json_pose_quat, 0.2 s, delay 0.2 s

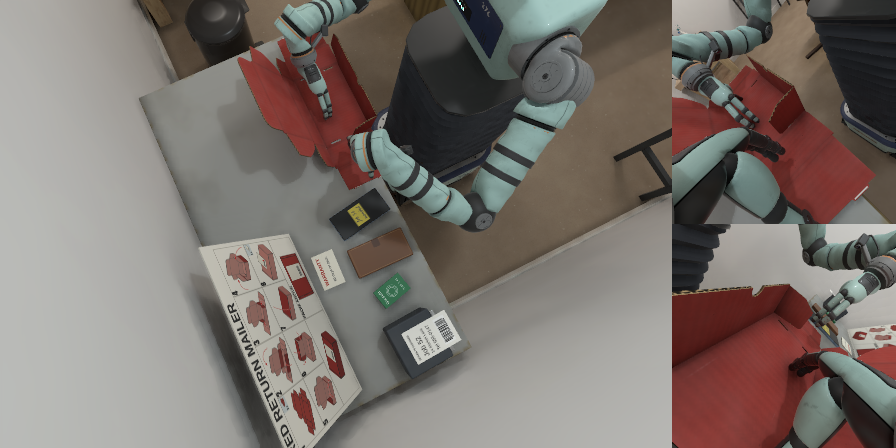R 469 -79 805, 1 2 -100, 2 100 2, 81, tips 12 -22 97, 18 98 99, 3 101 97. L 454 148 859, 0 25 -97, 2 97 25, 80, tips 13 7 104, 17 -85 105, 4 -86 105. Base. Camera 659 413 1772, -8 -16 -98, -90 44 0
{"right": {"position": [0.469, -0.079, 0.805], "rotation": [0.003, 0.008, 1.000, 0.010], "gripper": 0.081, "thumb": [0.012, -0.022, 0.097], "index": [0.018, 0.098, 0.099], "middle": [0.003, 0.101, 0.097]}, "left": {"position": [0.454, 0.148, 0.859], "rotation": [0.001, -0.012, -0.992, -0.128], "gripper": 0.080, "thumb": [0.013, 0.007, 0.104], "index": [0.017, -0.085, 0.105], "middle": [0.004, -0.086, 0.105]}, "base": [0.000, 0.000, 0.000]}

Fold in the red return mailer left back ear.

{"right": {"position": [0.469, -0.080, 0.793], "rotation": [-0.002, 0.007, 1.000, 0.006], "thumb": [0.012, -0.015, 0.100], "index": [0.017, 0.096, 0.100], "middle": [0.003, 0.098, 0.099]}, "left": {"position": [0.462, 0.155, 0.860], "rotation": [0.002, -0.008, -0.992, -0.128], "index": [0.018, -0.086, 0.105]}}
